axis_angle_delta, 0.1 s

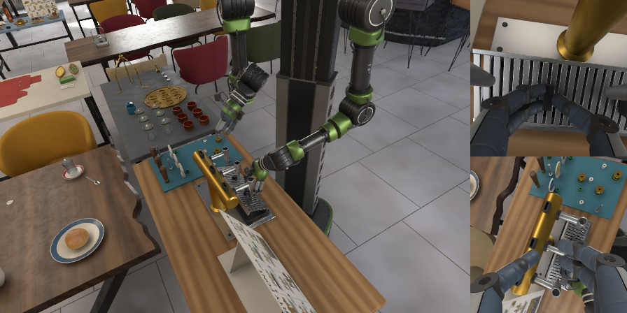R 363 -153 363, 6 -41 -91, -99 11 -11, 22, tips 0 -20 145, 12 19 146, -12 19 147. L 351 -71 62, 41 -29 -87, -53 -85 3, 6, tips 0 11 145, 12 -11 146, -12 -12 146. Base. Camera 1081 360 1003, -63 -41 -66, -49 87 -8

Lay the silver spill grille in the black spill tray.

right position: 0.0 0.0 0.0; gripper: 2.2; thumb: 0.0 0.0 0.0; index: 0.0 0.1 0.0; middle: 0.0 0.0 0.0
left position: 0.4 -0.3 -1.9; rotation: 0.49 0.87 -0.01 7.4; gripper: 0.0; thumb: 0.0 -2.2 -1.2; index: 0.0 1.7 -0.7; middle: 0.0 1.8 -0.8
base: 0.0 0.0 0.0
